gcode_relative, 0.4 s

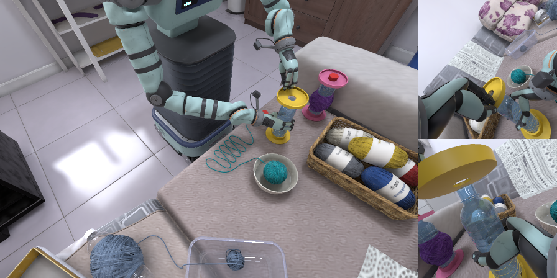R 537 81 88, 12 93 -34, 99 -14 -3, 28, tips 16 18 103, 18 58 104, 4 59 105. L 492 80 217, 24 -8 -97, -87 42 -25, 0, tips 14 -33 104, 19 -42 105, 4 -43 105. Camera 735 -470 677, -46 37 -81, 67 74 -4

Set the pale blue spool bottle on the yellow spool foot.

T1 G91 G1 X0.0 Y0.2 Z0.0 A0.0 B0.0 C0.0 S13.3
T2 G91 G1 X1.6 Y2.9 Z-9.6 A-0.2 B-0.5 C0.0 S0.1
T2 M100 (middle) -0.3 1.0 0.0
